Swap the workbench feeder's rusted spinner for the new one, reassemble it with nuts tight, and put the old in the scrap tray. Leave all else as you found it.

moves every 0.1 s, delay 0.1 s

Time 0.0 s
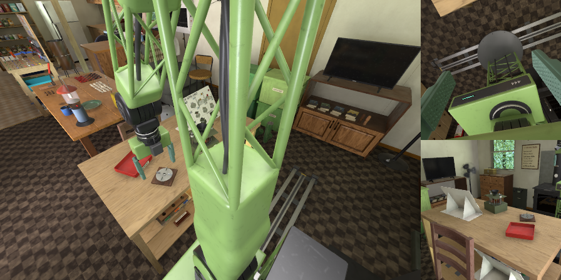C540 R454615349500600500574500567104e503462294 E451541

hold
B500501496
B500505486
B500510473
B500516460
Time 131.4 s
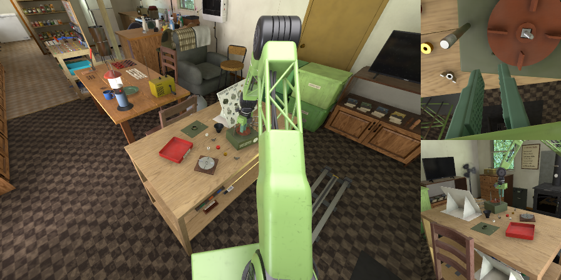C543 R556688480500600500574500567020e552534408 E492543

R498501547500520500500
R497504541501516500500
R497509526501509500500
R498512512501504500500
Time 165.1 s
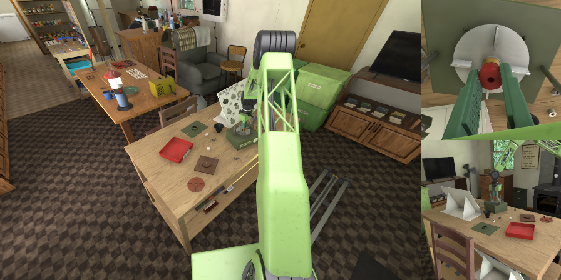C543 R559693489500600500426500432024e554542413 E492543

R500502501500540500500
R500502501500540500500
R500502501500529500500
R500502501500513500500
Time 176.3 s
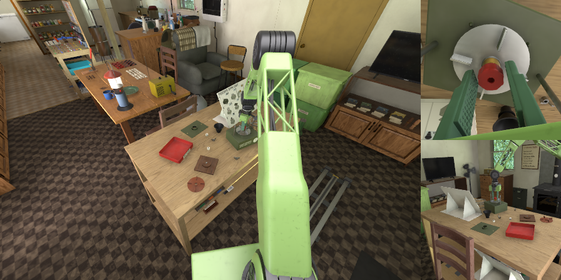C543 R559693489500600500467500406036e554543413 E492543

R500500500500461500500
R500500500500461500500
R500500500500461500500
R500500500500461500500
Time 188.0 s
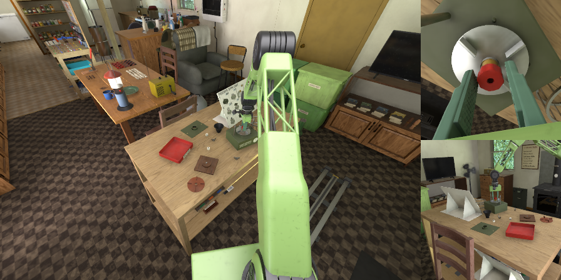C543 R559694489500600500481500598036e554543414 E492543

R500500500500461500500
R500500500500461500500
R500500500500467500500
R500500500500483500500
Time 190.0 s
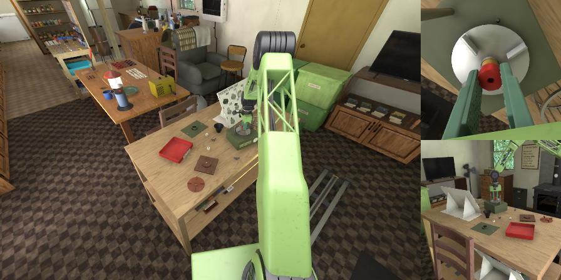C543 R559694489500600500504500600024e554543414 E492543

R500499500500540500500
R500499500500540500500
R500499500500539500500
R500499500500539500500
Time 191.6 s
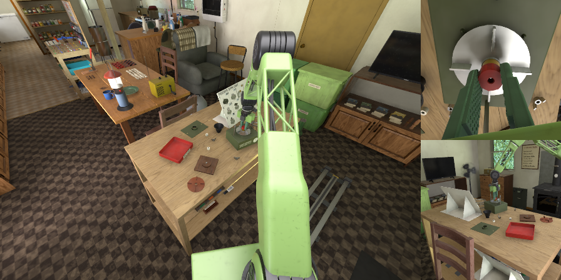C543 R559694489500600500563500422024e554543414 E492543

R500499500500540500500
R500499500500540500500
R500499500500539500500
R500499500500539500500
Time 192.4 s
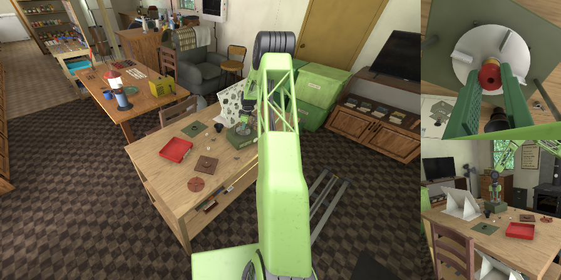C543 R559694489500600500449500414024e554543414 E492543

R500499500500539500500
R500499500500539500500
R500499500500539500500
R500499500500539500500
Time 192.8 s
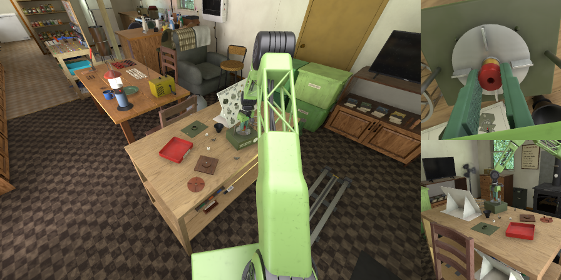C543 R559694489500600500409500458024e554543414 E492543

R500499500500536500500
R500499500500521500500
hold
R500499500500501500500
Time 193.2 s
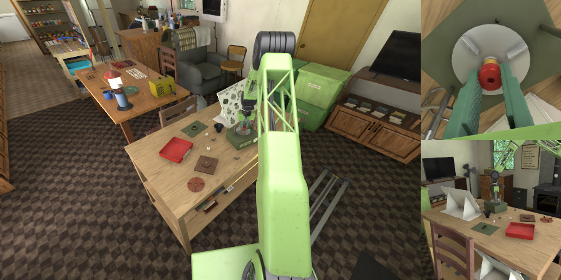C543 R559694489500600500401500490024e554543414 E492543

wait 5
R500498500
hold
hold
R500498500500500500512
hold
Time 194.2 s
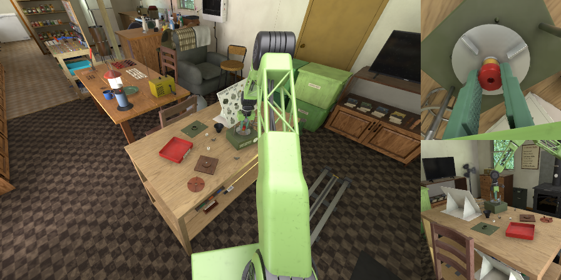C543 R559694489500600500400500490028e554543414 E492543

hold
hold
R500501500500496500500
R500500500500481500500
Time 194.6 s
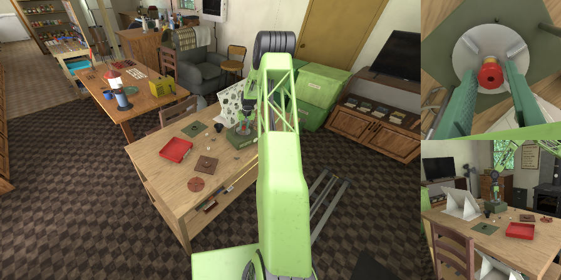C543 R559693489500600500401500488036e554543414 E492543

R500500500500466500500
R500500500500460500500
R500500500500459500500
R500500500500460500500
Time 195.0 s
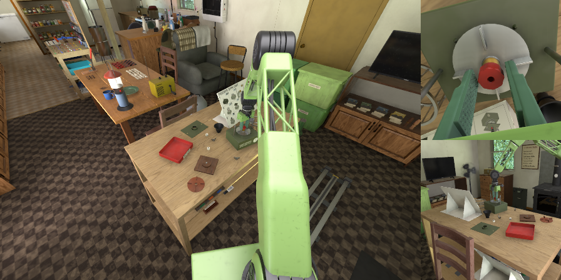C543 R559694489500600500423500436036e554543414 E492543

R500500500500460500500
R500500500500459501500
R500500500500459501500
R500500500500460500500
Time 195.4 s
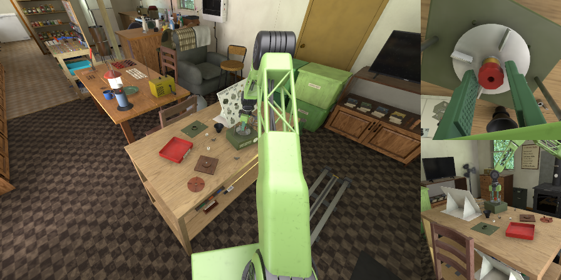C543 R559694489500600500475500403036e554543414 E492543

R500500500500460500500
R500500500500459500500
R501500500500459500500
R500500500500460500500
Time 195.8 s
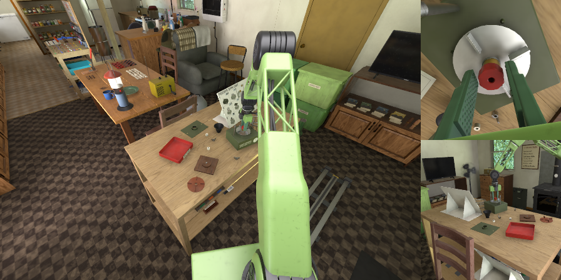C543 R559694489500600500536500407036e554543414 E492543

R500500500500460500500
R500500500500459500500
R500500500500459500500
R500500500500460500500
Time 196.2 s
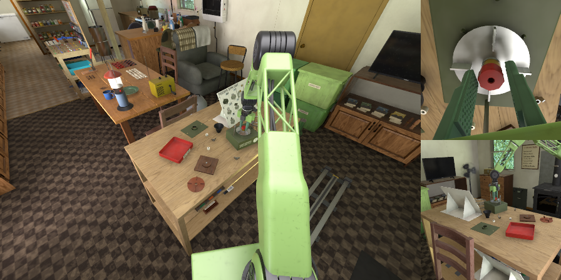C543 R559694489500600500584500446036e554543414 E492543

R500500499500460500500
R500500500500459500500
R500500500500463500500
R500500500500479500500
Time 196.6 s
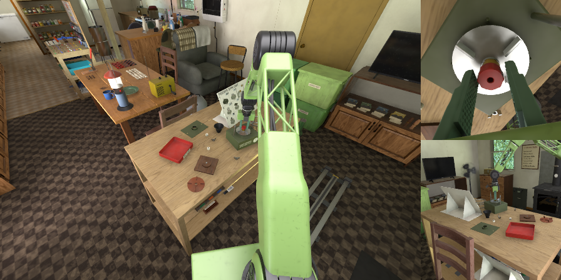C543 R559694489500600500600500503036e554543414 E492543

R500500500500493500500
hold
R500500500500501500484
hold
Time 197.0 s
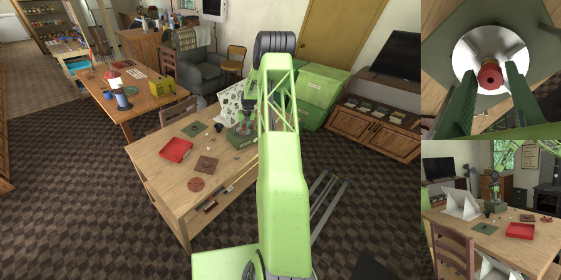C543 R559694489500600500600500509036e554543414 E492543

hold
hold
hold
hold
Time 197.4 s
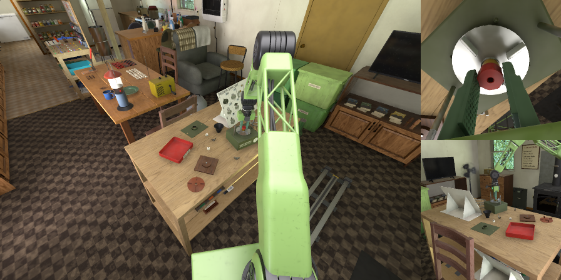C543 R559694489500600500600500508025e554543414 E492543

hold
hold
R500500500500503500494
R500500500500518500500
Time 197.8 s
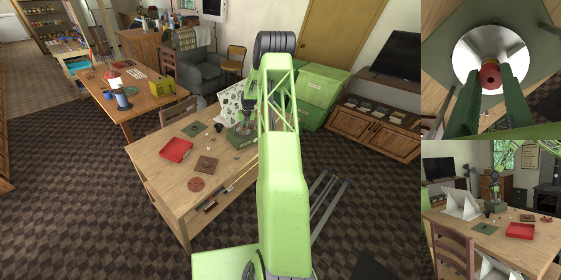C543 R559694489500600500600500507024e554543414 E492543

R500500500500534500500
R500500500500540500500
R500500500500540500500
R500500500500540500500
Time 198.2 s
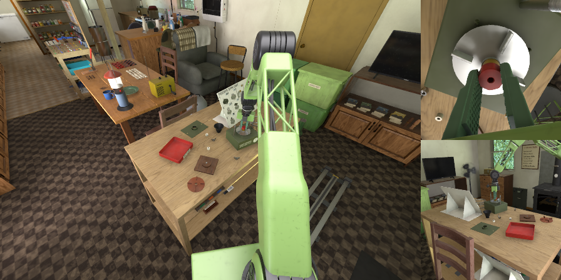C543 R559694489500600500588500452024e554543414 E492543

R500500500500540500500
R500500500500540500500
R500500500500540500500
R500500500500540500500
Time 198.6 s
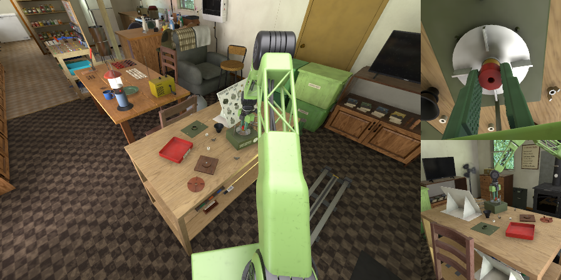C543 R559694489500600500544500410024e554543414 E492543

R500500500500540500500
R500500500500540500500
R500500500500540500500
R500500500500540500500
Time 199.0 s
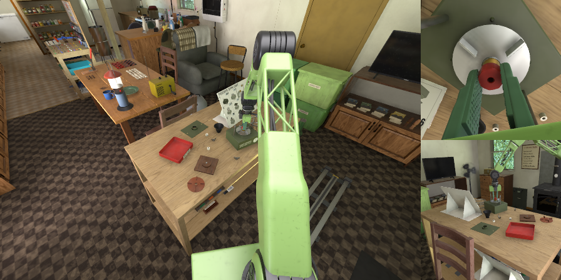C543 R559694489500600500484500401024e554543414 E492543

R500500500500540500500
R500500500500540500500
R500500500500540500500
R500500500500540500500
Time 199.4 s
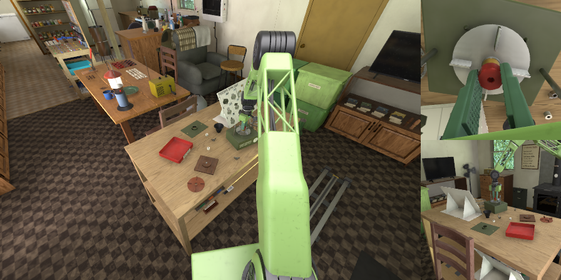C543 R559694489500600500430500429024e554543414 E492543

R500500500500540500500
R500500500500539500500
R500500500500526500500
hold
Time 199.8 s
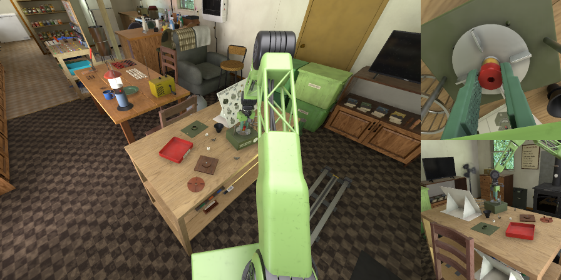C543 R559694489500600500404500472026e554543414 E492543

hold
R500500500500502500492
hold
R500500500500501500511
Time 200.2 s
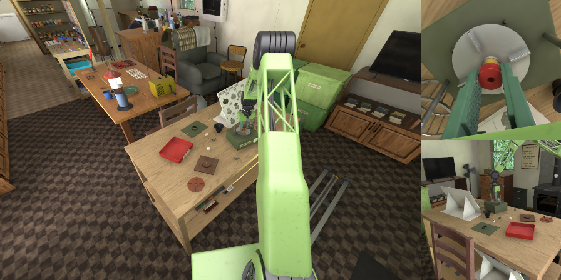C543 R559694489500600500404500473025e554543414 E492543

hold
hold
hold
R500496500
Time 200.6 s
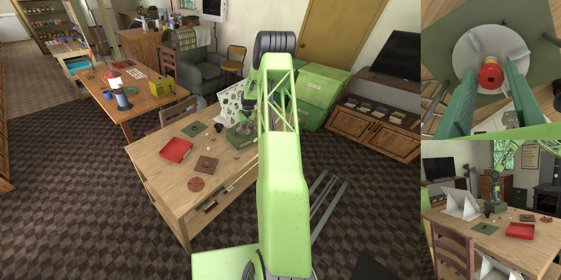C543 R559694489500600500404500474037e554543414 E492543

R500488500
R500477500
R500464500
R502460502500495500540
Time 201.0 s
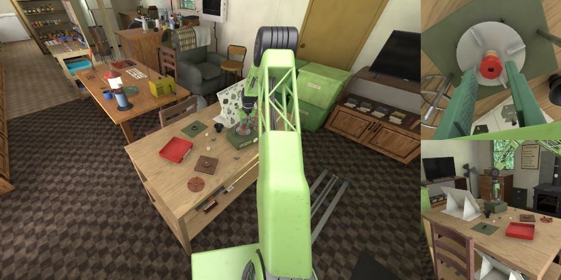C543 R559684489500600500403500474037e554536409 E492543

R507463507500485500540
R512475513499475500540
R515488517499468500539
R515497517500465500500
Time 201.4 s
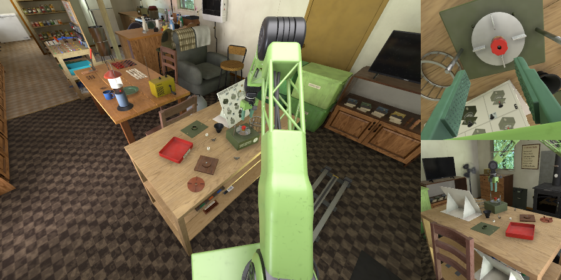C543 R564672494500600500418500442072e556533407 E492543

R515500516500463500500
R514500515500463500500
R513501515500463500500
R512500513501463500500
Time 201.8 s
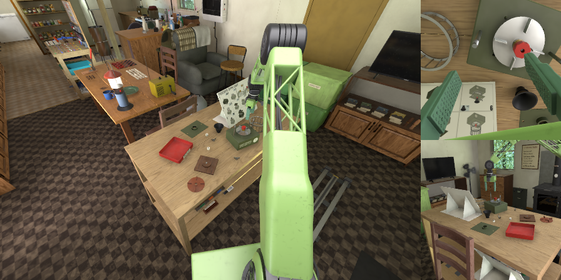C543 R570672501500600500462500407084e560538410 E492543

R512500512501463500500
R511500513500464500500
R511502513500464500500
R512502512500463500500
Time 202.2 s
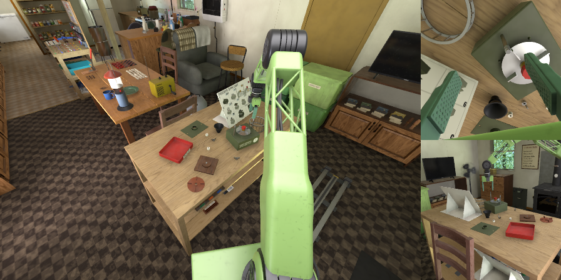C543 R575672506500600500518500402084e563543412 E492543

R512502512500463500500
R511507512500463500500
R511510513500463500500
R511512513501463500500
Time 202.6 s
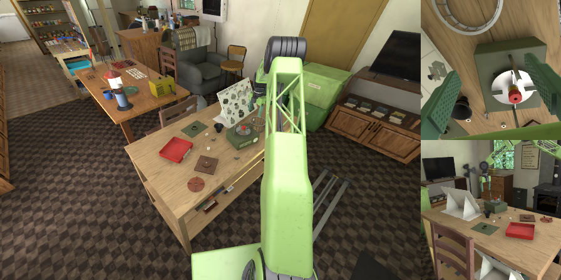C543 R580675512500600500568500427084e566549416 E492543

R511517512500464500500
R512520513500464500500
R513522515500463500500
R515523515501463500500
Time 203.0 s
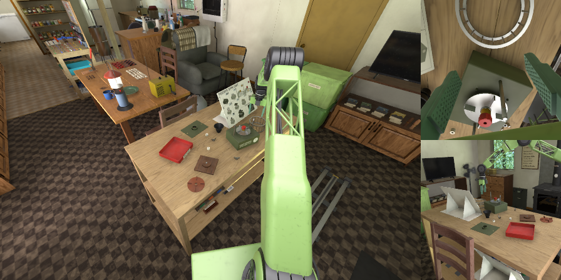C543 R586683518500600499597500475084e570559421 E492543

R515525516501463500500
R516526517500464500500
R516527518500464500500
R513525515501470500500
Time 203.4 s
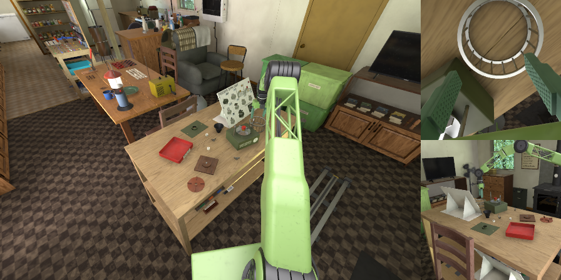C543 R593694525500600499595501531084e574575426 E492543

R508520508501482500500
R503514503500492500500
R501507501500497499500
hold
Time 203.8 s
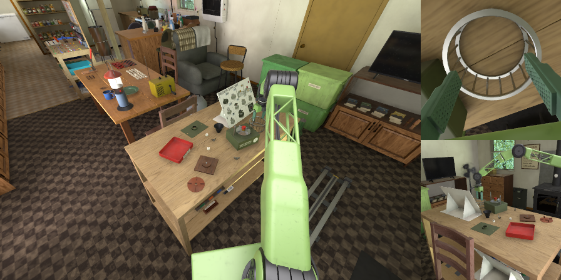C543 R595701528500600500588500547084e575582429 E492543

hold
hold
hold
R501507500
R501515500
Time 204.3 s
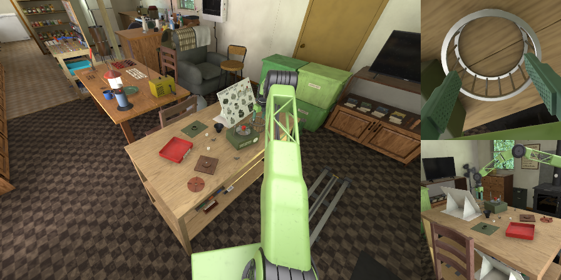C543 R595701528500600500588500547084e576582429 E492543

R500518500
R500515500500500501517
R500509500
hold
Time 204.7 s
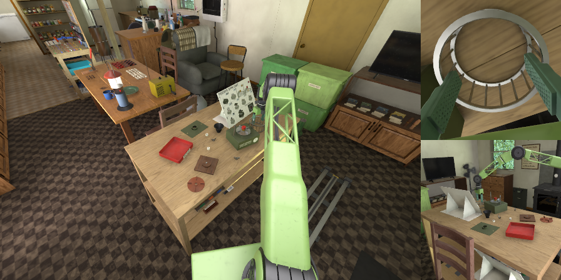C543 R595708528499600500588501547089e576586430 E492543

hold
R500498500
R500492500
R500485500
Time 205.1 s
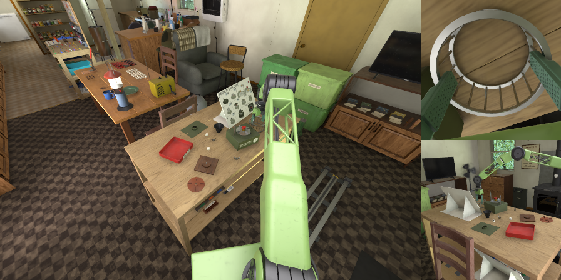C543 R595708528499600500588501547098e576586430 E492543

R500481500
R500484500
R500491500
hold
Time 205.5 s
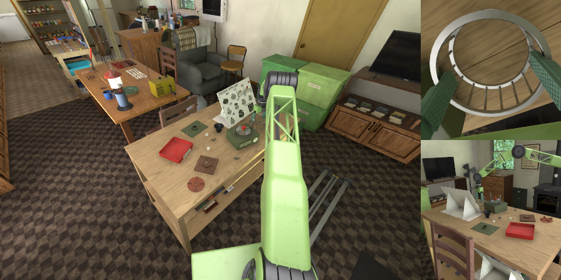C543 R595701528499600500588501547098e576581429 E492543

hold
hold
R499491498
R497482497
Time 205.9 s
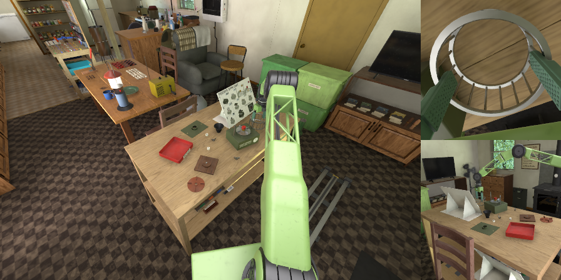C543 R595700527499600500588501547098e576580428 E492543

R495469494
R493461492
R492454491
R492452491
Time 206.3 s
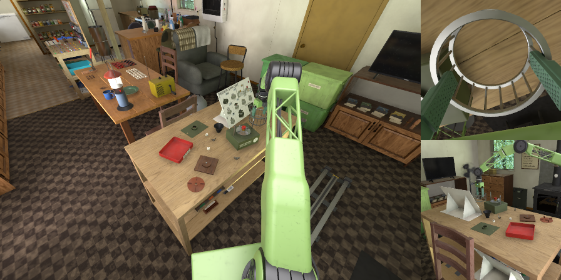C543 R592684524499600500588500547098e573567424 E492543

R491452491
R490452490
R485458484
R478467476
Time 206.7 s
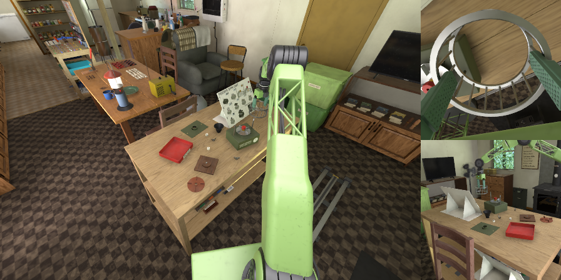C543 R587664519499600500588500547098e570550416 E492543

R471479469
R468489466
R467494464500500500500
R467495463
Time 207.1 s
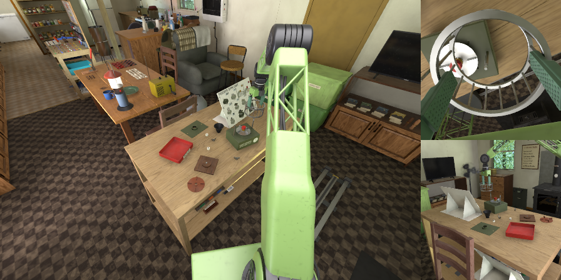C543 R573658504500600500588500547098e562533406 E492543

R467496463
R468502466
R477519476
R488536486
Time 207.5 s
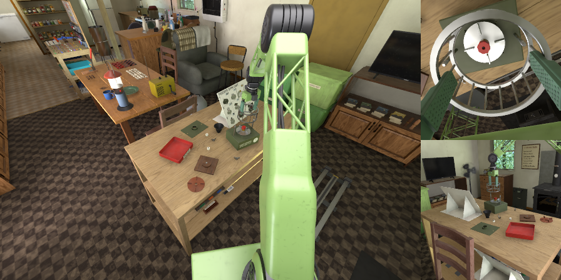C542 R561660490500600501588500547098e554524401 E492543

R496544495
R499541499
R500530500
R500520500
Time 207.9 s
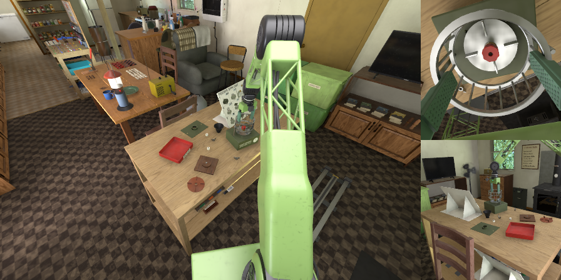C543 R559678489500600500588500547098e554533407 E492543

R500508499
hold
hold
hold
R500503501
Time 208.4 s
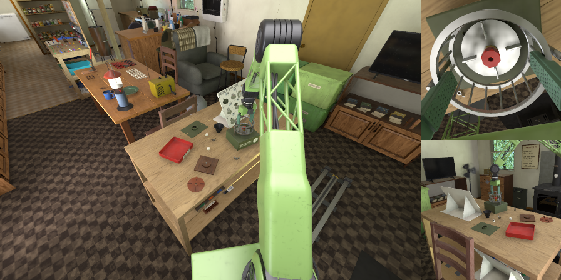C543 R559680489500600500588500547098e554534408 E492543

R500506501
R500508500
R500508499
R500510500
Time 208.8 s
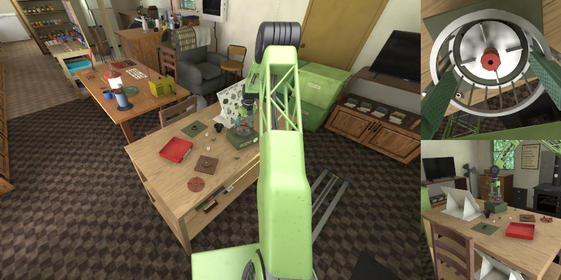C543 R559683489500600500588500547098e554536409 E492543

R500512500
R500510500
R500506500
hold
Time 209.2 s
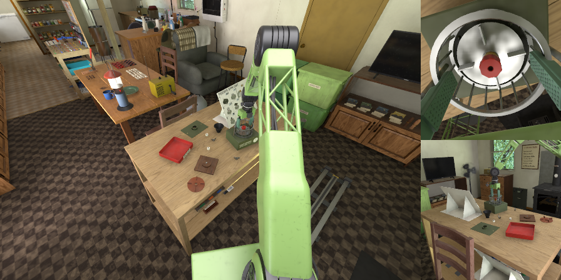C543 R559688489500600500588500547098e554539411 E492543

R500501500
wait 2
R500501500500500500490
R500501500500500500490
R500501500500500500490
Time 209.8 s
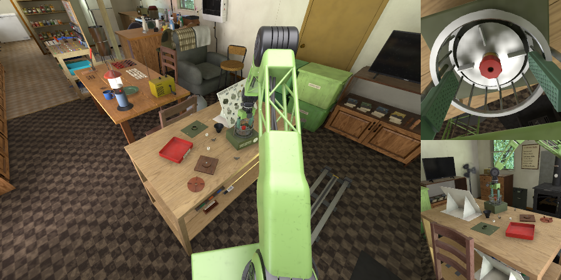C543 R559688489499600500588500547088e554539411 E492543

R500500500
hold
hold
R500495500
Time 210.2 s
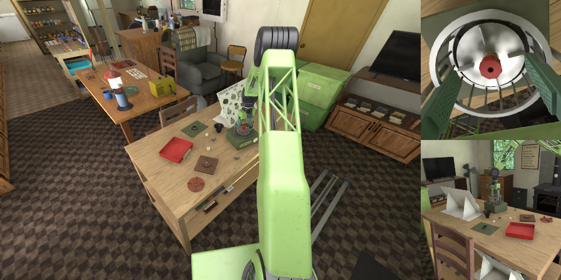C543 R559688489499600500588500547084e554539411 E492543

R500487500
R498475500500500500478
R495463502
R484465506500499500500
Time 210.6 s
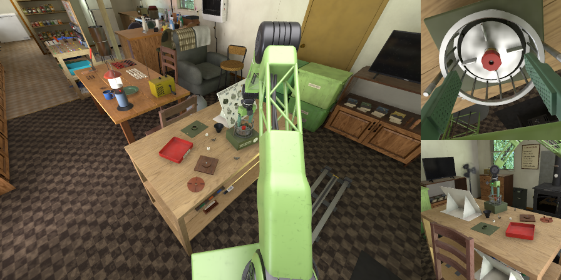C543 R558678489499600500588500547076e553533407 E492543

R467481512500497500500
R455500518500496499500
R453513518500496499500
R454518517500495500500
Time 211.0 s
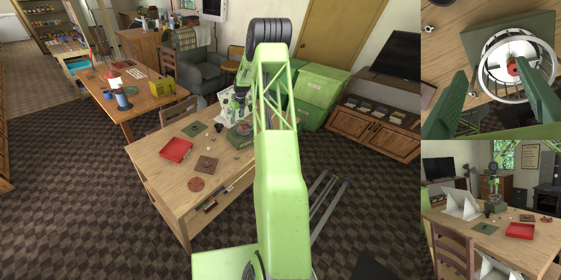C543 R541675496500600500586499552062e542535409 E492543

R455520517500494501500
R455521517500494501500
R455522517500495500500
R455522518501495500500
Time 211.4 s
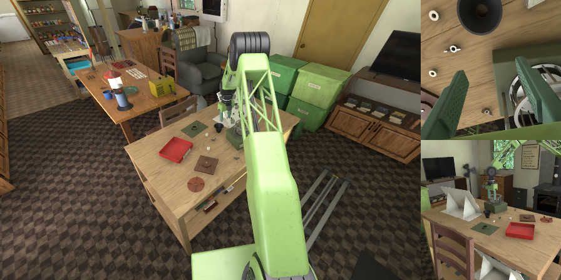C543 R521684503500600500581500559062e530546416 E492543

R455522517501494500500
R456521516500494500500
R455522517500494500500
R455523517500494501500
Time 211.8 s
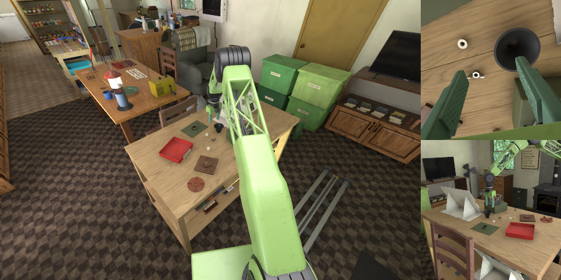C543 R501694511500600500575500566062e517560421 E492543

R455522517501495501500
R456521517501495500500
R456522517500495500500
R457522517500496500500
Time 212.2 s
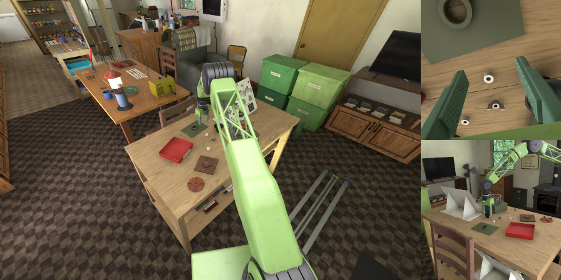C543 R481703518500600499570500572062e505576425 E492543

R459520515501497500500
R468518512501497501500
R482516507
R493512504
